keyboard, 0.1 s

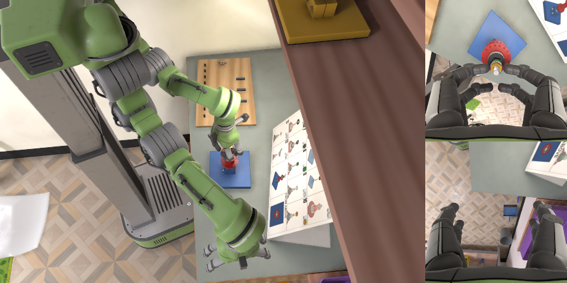R 20 800 165, 0 100 0, 98 0 20, 126, tips 18 -74 147, 18 74 147, -18 74 147, -18 -74 147. L -2 893 523, 0 100 0, 57 0 -82, 21, tips 19 19 131, 18 -18 131, -18 -12 128, -18 11 129. Base. Camera 1062, -4 85 53, 100 5 0

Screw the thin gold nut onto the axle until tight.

L> d3 s2 q12 z5 index 0 2 0
